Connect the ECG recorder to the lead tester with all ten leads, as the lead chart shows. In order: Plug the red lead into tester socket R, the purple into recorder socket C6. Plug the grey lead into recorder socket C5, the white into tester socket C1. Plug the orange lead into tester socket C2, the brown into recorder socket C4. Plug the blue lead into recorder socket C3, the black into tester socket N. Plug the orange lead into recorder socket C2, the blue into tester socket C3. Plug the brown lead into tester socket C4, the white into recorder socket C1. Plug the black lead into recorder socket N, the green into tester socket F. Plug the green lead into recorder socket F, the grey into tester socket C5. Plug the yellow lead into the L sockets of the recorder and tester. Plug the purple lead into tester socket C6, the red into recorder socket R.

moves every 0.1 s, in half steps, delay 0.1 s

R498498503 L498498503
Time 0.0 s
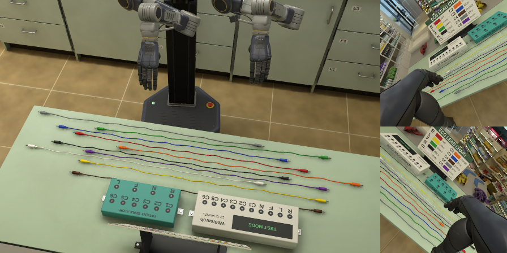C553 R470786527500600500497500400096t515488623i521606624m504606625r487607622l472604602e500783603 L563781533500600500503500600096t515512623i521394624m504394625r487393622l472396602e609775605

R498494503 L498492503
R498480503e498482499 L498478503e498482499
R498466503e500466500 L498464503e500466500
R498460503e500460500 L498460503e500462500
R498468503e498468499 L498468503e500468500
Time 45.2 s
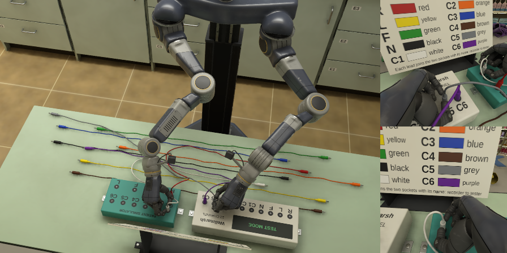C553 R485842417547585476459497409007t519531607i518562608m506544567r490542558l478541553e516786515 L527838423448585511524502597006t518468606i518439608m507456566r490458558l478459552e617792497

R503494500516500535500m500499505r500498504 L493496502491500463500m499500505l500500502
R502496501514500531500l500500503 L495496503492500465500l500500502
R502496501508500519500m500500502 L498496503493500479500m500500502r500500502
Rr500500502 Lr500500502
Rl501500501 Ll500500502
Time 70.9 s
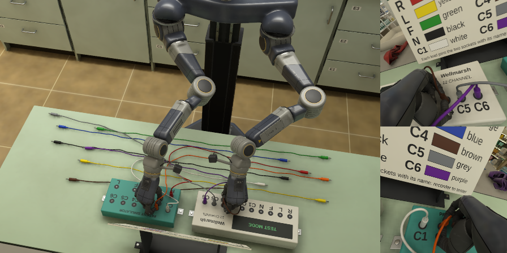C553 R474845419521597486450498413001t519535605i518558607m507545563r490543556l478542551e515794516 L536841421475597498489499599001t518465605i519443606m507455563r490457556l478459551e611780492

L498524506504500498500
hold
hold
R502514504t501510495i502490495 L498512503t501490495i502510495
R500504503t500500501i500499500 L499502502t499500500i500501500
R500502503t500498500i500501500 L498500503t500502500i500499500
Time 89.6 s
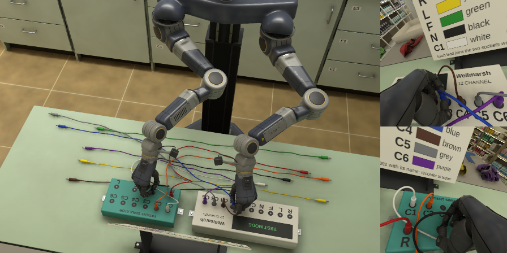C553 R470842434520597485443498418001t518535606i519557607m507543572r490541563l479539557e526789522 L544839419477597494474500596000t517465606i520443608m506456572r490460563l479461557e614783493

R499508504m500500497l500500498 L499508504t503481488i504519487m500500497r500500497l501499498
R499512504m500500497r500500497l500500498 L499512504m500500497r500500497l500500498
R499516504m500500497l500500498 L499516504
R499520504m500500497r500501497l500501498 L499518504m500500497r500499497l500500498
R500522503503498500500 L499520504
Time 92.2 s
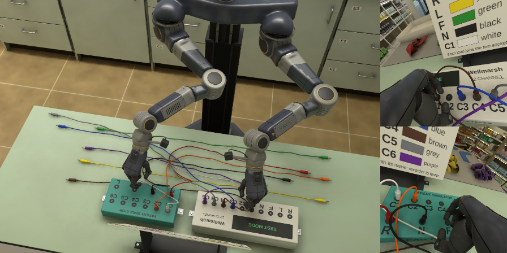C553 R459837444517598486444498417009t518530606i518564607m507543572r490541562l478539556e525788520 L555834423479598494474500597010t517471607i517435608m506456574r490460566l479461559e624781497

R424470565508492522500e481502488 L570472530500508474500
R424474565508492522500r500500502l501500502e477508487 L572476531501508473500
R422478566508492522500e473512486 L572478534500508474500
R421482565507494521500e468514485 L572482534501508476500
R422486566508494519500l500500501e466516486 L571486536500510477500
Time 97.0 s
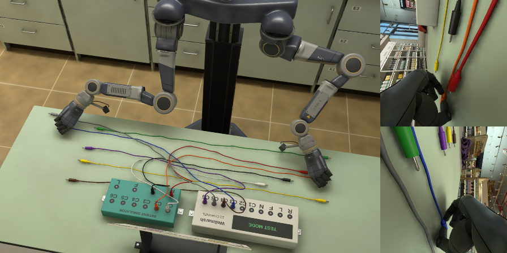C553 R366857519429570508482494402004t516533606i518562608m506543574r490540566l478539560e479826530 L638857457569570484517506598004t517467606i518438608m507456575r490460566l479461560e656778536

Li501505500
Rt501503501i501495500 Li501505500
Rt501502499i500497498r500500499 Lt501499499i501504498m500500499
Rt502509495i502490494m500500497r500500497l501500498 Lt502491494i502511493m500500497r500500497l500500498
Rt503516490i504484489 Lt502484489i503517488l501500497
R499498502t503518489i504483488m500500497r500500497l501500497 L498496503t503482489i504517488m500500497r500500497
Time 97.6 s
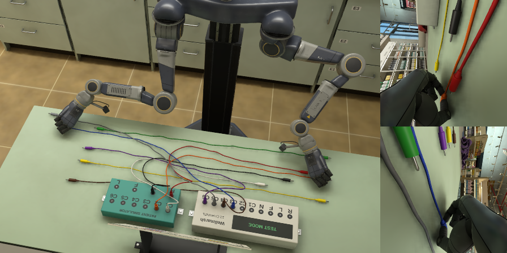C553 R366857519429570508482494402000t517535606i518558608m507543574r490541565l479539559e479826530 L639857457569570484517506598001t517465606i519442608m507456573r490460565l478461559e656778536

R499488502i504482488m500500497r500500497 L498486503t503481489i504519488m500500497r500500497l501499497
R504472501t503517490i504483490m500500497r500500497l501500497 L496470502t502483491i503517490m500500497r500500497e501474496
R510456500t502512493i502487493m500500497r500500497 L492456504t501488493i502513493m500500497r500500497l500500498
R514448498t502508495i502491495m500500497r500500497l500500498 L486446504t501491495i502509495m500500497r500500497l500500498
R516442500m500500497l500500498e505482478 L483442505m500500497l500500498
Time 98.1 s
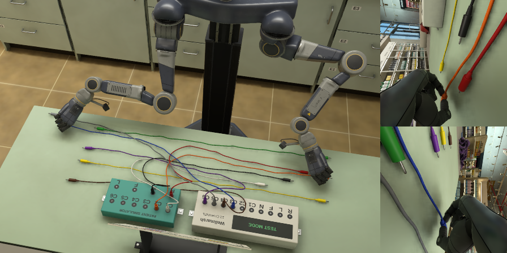C553 R367852519429570508482494402000t517536606i519558608m507543568r490540561l479539555e479825529 L637852457569570484517506598000t517464606i522443609m507456568r490460560l479460555e656774536

R512456501m500500497r500501497l500500498 L486456504m500500497r500499497l500499498
R504480501m500500497l500501498 L493480502t503492496m500500497l500499498
hold
Lm500499498r499499499l500499499
Rm500501499r499501499l500501499 L500498503
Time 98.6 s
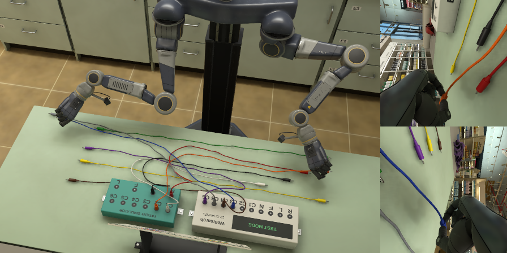C553 R370843519430571508482494402000t518535606i519558608m507544564r491541557l479540552e480822526 L635843458569570484517506598000t517465606i519443608m507456564r490459557l478459552e657768536

hold
R500484484497502495500 L494482495501498508500r500498499
R499458456494504488500 L483456486500496523500e499466504
R502438436492504481500t501510495i501491495m500501500r500501499l500501500 L470442479498496532500
R506432428489506479500t501509495i501492495 L462442477497496533500
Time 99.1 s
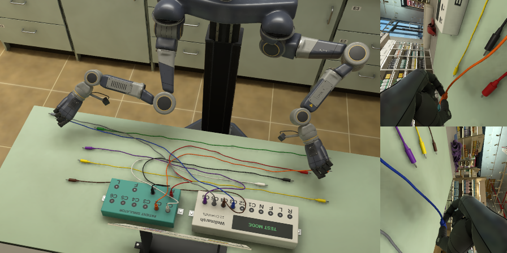C553 R370839514433574508481492402001t518535606i519558608m507544563r490542556l478541551e478818522 L633839456564576485514507599001t518465606i519443608m507455563r490457556l478458551e657765537

R511432427487508477500e490426451 L455448480498496534500
R519434424486506476500r500501500e496424456 L451452482497496536500
R528438423483506474500e504428465 L448458482496494535500
R535442423481508472500e511436473 L446464485496494535500
R545450426481508472500e520442478 L443470485496496535500
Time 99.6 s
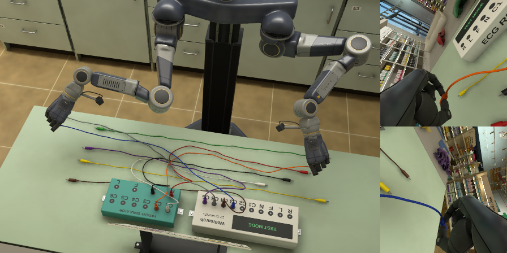C553 R375822493451587501472485405002t518535606i518558608m507545563r490543556l478542551e476798510 L620826450537592485507513599001t518465606i519443608m507455563r490457556l478458551e657759538

R556456429478506473500e529448482 L441474484496496535500
R564464436477506471500e536454487 L440478486496496535500
R570472440475506470500e542464492 L439480487496496535500
R576482445476506469500e549470496 L437484486496496535500
R581488449476506469500e554474499 L440488486498496534500
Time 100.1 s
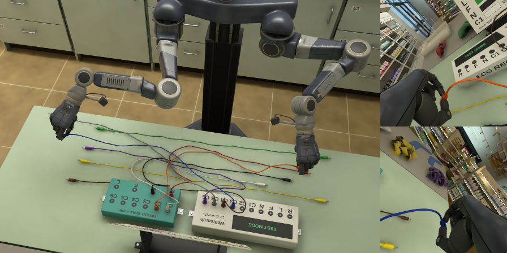C553 R391811473476596484461475411002t518535606i518558608m507545563r490543556l478542551e485785506 L602820446506598483497517598001t518465606i519443608m507455563r490457556l478458551e656764535

R587496454478506470500e560478504 L440492486498498534500
R592502458481504470500e562482508 L441494484496498535500
R594508462482504468500e560486511 L446498485496496535500
R593512466484504469500e564488515 L446500485498496534500
R592518468485504468500e560486517 L450504483500496536500
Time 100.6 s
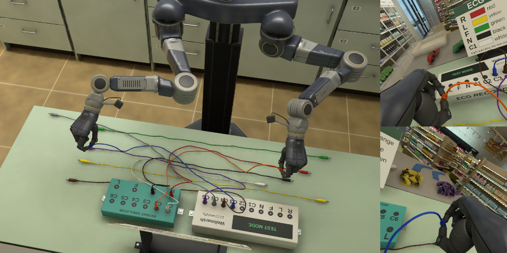C553 R416810459502594465449472419002t518535606i518558608m507545563r490543556l478542551e501779507 L585818441475595480488517598001t518465606i519443608m507455563r490457556l478458551e654774530

R592524468488504467500e554490519 L451506482500496536500
R592528468492504465500e552490521 L455510480500496536500
R589534468494504465500e544488519 L458514479501496534500
R583540463493506464500e533490516 L463516479501496534500
R576544458493506464500e526492513 L469518475501496534500
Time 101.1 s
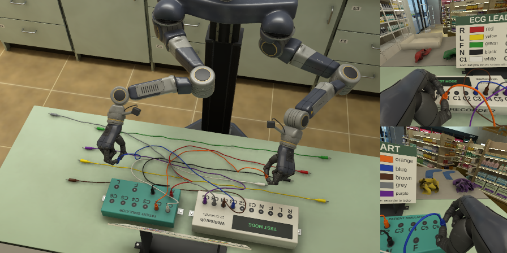C553 R443817449529585455437481424002t518535606i518558608m507545563r490543556l478542551e516776513 L571820435446582480480511597001t518465606i519443608m507455563r490457556l478458551e650787527

R563548453494506465500 L471524472501496534500
R547550448496508469500 L475528470501494534500e475546493
R528548445499506479500t500510494i502491495 L479530468500496526500t501490494e476532486
R510540449502502491500t500512493i502489494 L483532466t501491495i501508495e476518476
R498532458t501514492i503487493 L488530470500498503500e477510474
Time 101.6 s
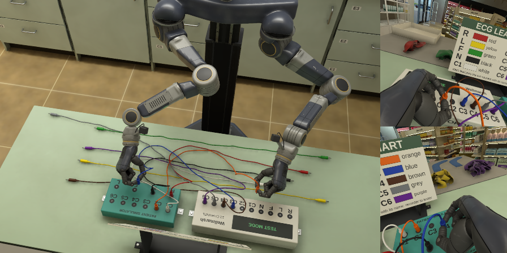C553 R459830434549571449430498429002t518535606i518558608m507545563r490543556l478542551e518776514 L563826427425562479474502597001t518465606i519443608m507455563r490457556l478458551e644799525

R493522467500500500500t501516491i503485491 L493524477t501490494i501509494
R494512482t503517489i504484489 L498516486t501491495i501508495
Rt502516490i503485490 L498506496
R499498502t502512493i502489493m500500499r500500499l500500499
Rt502508496i502491495
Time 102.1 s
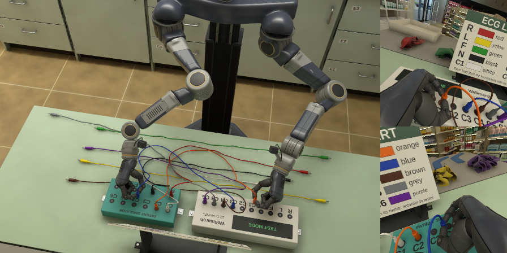C553 R459836426550571450430499429001t516536606i518558608m507545563r490543556l478542551e513779512 L561832421424561478474501596001t518465606i518442608m507455563r490457556l478458551e641801521

hold
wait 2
R498498503 L498498503
hold
hold
R499500502 L493498502
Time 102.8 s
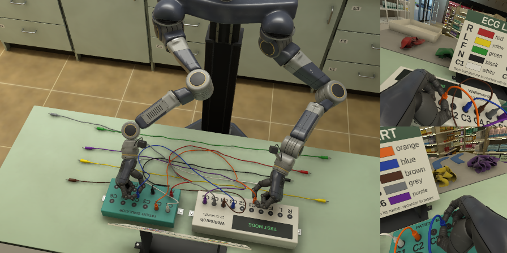C553 R459835426549571450430499429001t517535606i520558608m507545562r490543555l478542550e513779512 L561832421424561478474502596001t518465606i518442608m507455563r490457556l478458551e640801521

R509500492 L481498498
R518500484500500497500 L467500494498500499500
R522502479 L461502492497500500500
R518506481498502496500 L465504493497500500500
R514508488498500496500 L474506495496500499500
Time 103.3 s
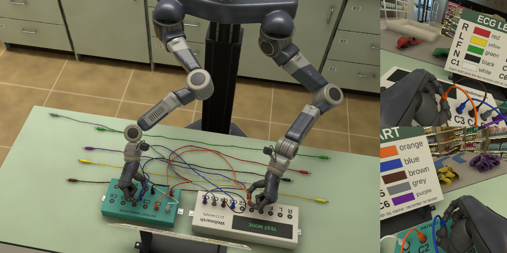C553 R462836423550571450430500429001t517535606i520558608m507545562r490543555l478542550e513779512 L555833419424561478474502596001t518465606i518442608m507455563r490457556l478458551e637804518

R511510493500500497500 L480506497
R505510497500500497500 L487508500
R501510498 L492510501
hold
hold
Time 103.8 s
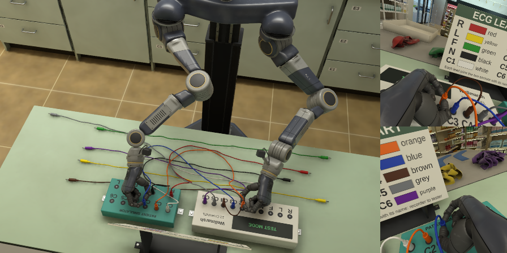C553 R465839420552569449430501429001t517535606i520558608m507545562r490543555l478542550e513781512 L551835418424561477474504596001t518465606i518442608m507455563r490457556l478458551e633807516

hold
hold
hold
R500498503
hold
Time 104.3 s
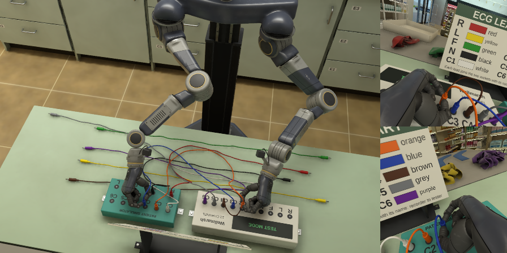C553 R465839420552569449430501429001t517535606i520558608m507545562r490543555l478542550e513781512 L551835418424561477474504596001t518465606i518442608m507455563r490457556l478458551e633807516

hold
hold
R499498502502500501500 L499500502499500502500
R500498503503500500500
R499500504503500500500 L500502503497500500500
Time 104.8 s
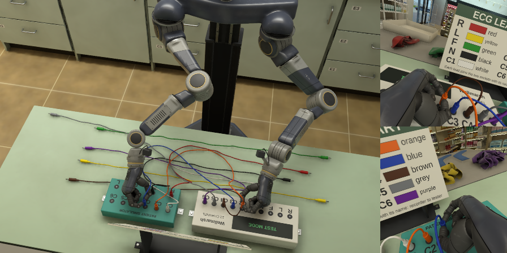C553 R465839420552569450430501429001t517535606i520558608m507545562r490543555l478542550e513781512 L551836418424560477474504596001t518465606i518442608m507455563r490457556l478458551e633807516

R498504503 L499504504
R498506503 L498506503
R499508502 L499506502
R499508502 L499508502e499496494
R499510502 L499510502e499496494
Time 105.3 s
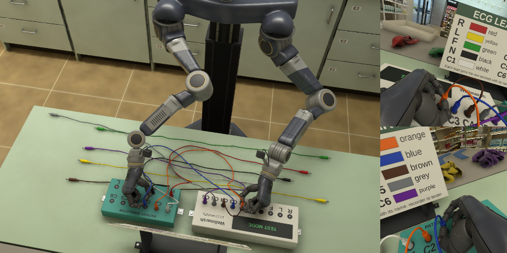C553 R465840420552570451430502429001t517535606i520558608m507545562r490543555l478542550e513781512 L551837418424560476474505596001t518465606i518443608m507455563r490457556l478458551e632809517

R499512504t503509496i501491494m500500501r500500501 L499514502t500488494i502510495
R500514503l501500501 L498516503t499486492i502512494
R500516503t502512494i501489493 L498518503t500485491i503513493
R500516503t501514493i501488493e494504498 L499516502t500483490i503515491
Rt501516491i502486491e496502499 Lt501481488i504517489
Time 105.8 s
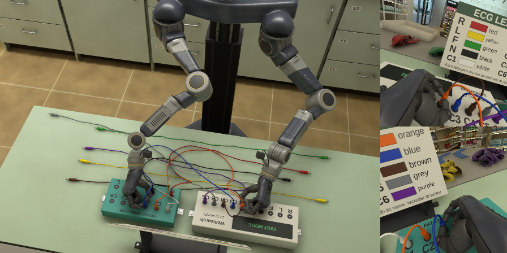C553 R465842421552570450429502429001t519535606i520557607m507545563r490543556l478542551e512783512 L551838418423559475474506596001t519465606i518442608m507455563r490457556l478458551e632809517

Rt502518490i503484490 Li504518488
R502510501t501519488i503483489 Lt500480487
hold
R502508501t501515491i503487492 Lt500485491i503514492
R500504503t500505498i500495498 L498508503t500495498i501505498
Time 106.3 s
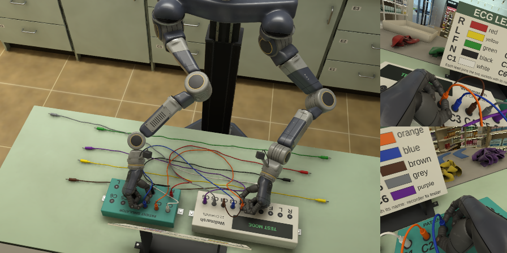C553 R465843421552569450429502429001t519535606i519557607m507545563r490543556l478542551e512783512 L551839418424560475474506596001t519465606i519442608m507455563r490457556l478458551e632809517

R498500503t500499500i500501500 L498502503t500501500i500499500
Rt500498500i500502500 L498500503t500503500i500498500
R500498503502500501500t500496501i500503500 L498500503501500498500t500504501i500497500
R500496503510500510500 L498498503506500487500t500503500
R502492501520500520500t500499500i500502500m500499502r500499502l500499501 L498494503508500473500t500501500
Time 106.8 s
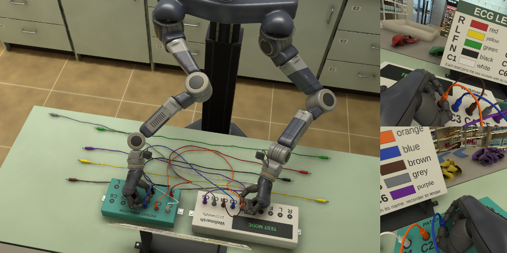C553 R465843421551570451430502429005t519533606i518559607m507545563r490543556l478542551e512783512 L551839418424561476474506596004t519467606i518441608m507455563r490457556l478458551e632809517

R503492500526500525500t499500499m500498506r500497503l500498503 L496492502509500466500i500498500m500501502r500501502l500501501
R501492498525500527500m500498507r500498506l501498506e507476501 L496492502509500466500t499500500i499498500m500501506r500502504l501502503
R500494500525500527500t499500500m500499507r500499505l500500504e502484497 L496492502509500466500r500503505l501502505
R500494500526500525500i499501500m500500505r500499504l500500502 L496494502510500465500t499500500m500500506r500501506e482450455
R500494500527500527500m500501504r500499503l500500502 L496496502510500465500t499500500m500500506
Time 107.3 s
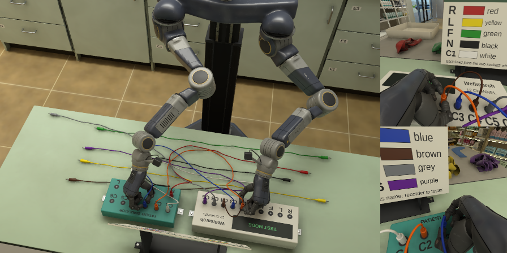C553 R465842421534589468429502429006t518532606i518561607m507543570r490540562l478540556e515777512 L551838418445582482475505597006t519468606i518438608m507456568r490459559l479460554e630800508

R500494500524500524500r500500502 L497494500510500465500r500500504l500500502
R500498503515500517500r500500502 L496496502510500465500r500500502
Rl500500501 L496494502509500466500r500500502l500500502
Rr500500501 L498496503505500478500l500500502
Rl501499501
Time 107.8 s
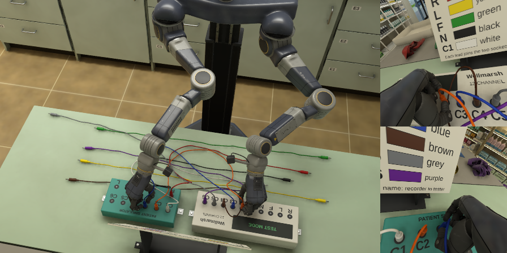C553 R464842421518597484429501430007t518532607i518562607m507544574r490540565l478540558e516780513 L552838418475596490477504597006t518468606i518437608m507456573r490460565l479461558e622788498

hold
Lm500500501
Rt499504500i500496501 Lt500496500i501504500
R498502503t499505500 Lt500495500i501505500
Rt500504500i501495500 L500500503i501505500
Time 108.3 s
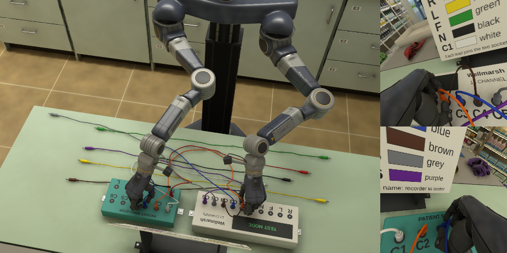C553 R464842421518597484429501430006t518532607i518562608m507544574r490540566l479539559e516780513 L552838418478597491477504597005t518468606i518438608m507457574r490459566l478461559e621787497

R498502503t500498500i501494500 Lt500502500i500503500
Rt501501498i501495497 Lt501496497i501507496m500500499r500500499l501500499
Rt501511494i502489493m500500497r500501498l500500498 L499500502t501488493i502513492m500500497r500500497l501500497
Rt502519490i503484489r500500497 Lt502481489i503516489
Rm500500497r500500497l501500497 Lm500500497r500500497l500500497
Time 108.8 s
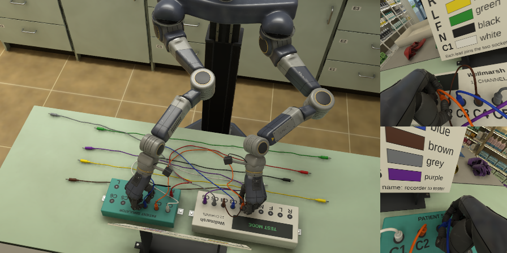C553 R464842421518597484429501430002t518534606i519557608m507544573r490540565l479539559e516780513 L552838418478597491477504597001t518466606i518443607m507456573r490459565l479461558e621787497

Rt502518490m500500497r500500497 Lt502480488i504518488m500500497r500500497l500500498
R500504503i503483489m500500497r500500497l501501498 L500504503m500500497l500499498
R500510503t502518489i503482488m500500497r500500497l500500498 L500510503m500500497r500500497l501499498
R499514504t502519488i503481487m500500497r500500497l500500498 L501514506
R499518504t502520488i504481487m500500497l500500498 L499516504t503481489m500500497r500499497l500499498e497504500
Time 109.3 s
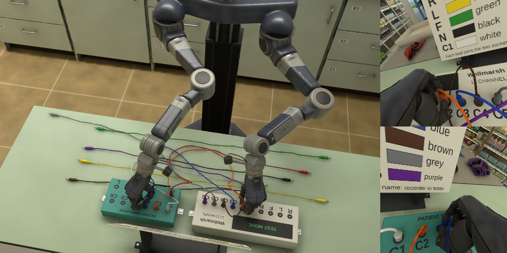C553 R464842421518597483429501430001t518535606i519557608m507544568r491540561l479540555e516780513 L552838418478597490477505597000t517465606i518442608m507456568r490460560l479460554e621787497

R500520503m500500497r500501497l500501498 L500520503e498500499
R501524506m500500497l500501498 L500522503m500500497l500499498e497508500
R501526506 L499524504r499499498l500499499e497510500
R502528504m500501498r499501499l500501499 L499524504
R500528503 L499526504t501481489i504518489m500499499r500499499
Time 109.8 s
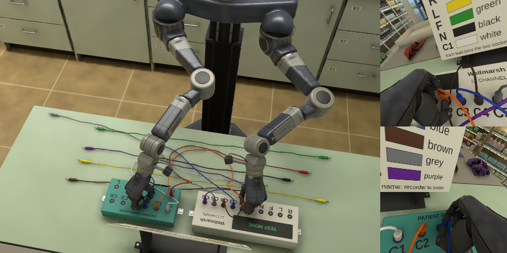C553 R464843421517597482429500430000t518535606i518557608m507544564r491541557l479540552e515781513 L553839418477597489477505597000t519465605i518442607m507456564r490459557l479458551e621787498

R499522504 L499524504
Rr500502499 L499524504
hold
hold
L498524503
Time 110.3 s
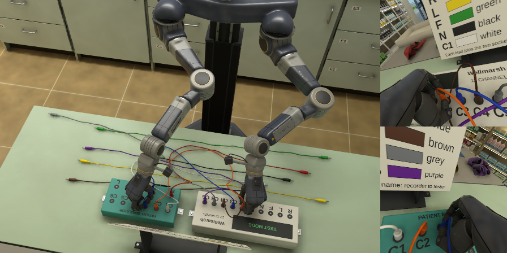C553 R464844421518597482429500430001t518535606i518557608m507545562r490543556l478541551e515782513 L553840418477597489477505597001t519465605i518442607m507455563r490458556l478458551e621788498

hold
L498526503
L498526503
L498526503
L499526504
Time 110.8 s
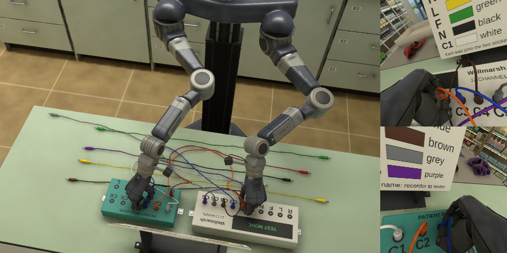C553 R464844421518597482429500430001t518535606i518557608m507545562r490543556l478541551e515782513 L553841418477597489477505597001t519465605i518442607m507455563r490458556l478458551e621788497

hold
hold
hold
hold
R499510504t502519489 L498512503t501487493i503514492
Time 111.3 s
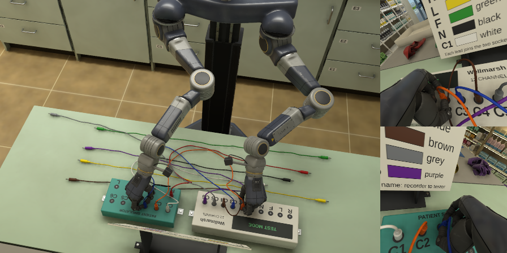C553 R464844421518597482429500430001t518535606i518557608m507545562r490543556l478541551e515782513 L553841418477597489477505597001t519465605i518442607m507455563r490458556l478458551e621788498

R498502503t501513493i503488492m500499503r500499502l500500501 L498502503t500496498i501504498
R498500503t500502500i500499498m500499506r500498506l501498506 L498500503t500501500i500499500
Rt499495501i499507500m500498509r500499506l501498507 Lt500503501i500498500
Rt500494502i499508500m500499505r500499504 L499500504t500504500i499496500
R495498506t500493502i499508501r500500502l500500503 L501498506t500504500i499496500
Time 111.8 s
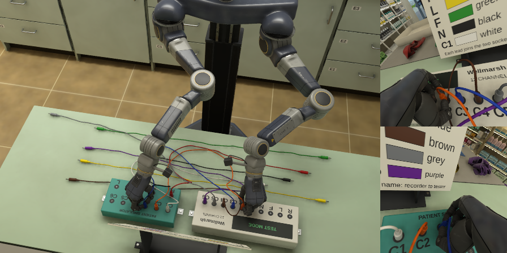C553 R464844421518597484429501430002t518534606i518559607m507543568r490541561l479539556e516781513 L553841418478597491477504597003t519466605i518441607m507455563r490458556l478458551e621788498

R491492511t500497500i500503500m499501504r500500502l500500502 L508492506t500502499
R485484516t500500499r500500502 L517486511t500501500i500497500m500501505r500500503l501502502
R469472526i500499500r500500502e497474495 L531472519t500501501m500500506r500501504l500501503
R452460536502498501500 L539460525t499501501m500500506r500502507l500502506
R441454540504492511500r500499501 L536456531500504487500i500499501m499500506e527468511
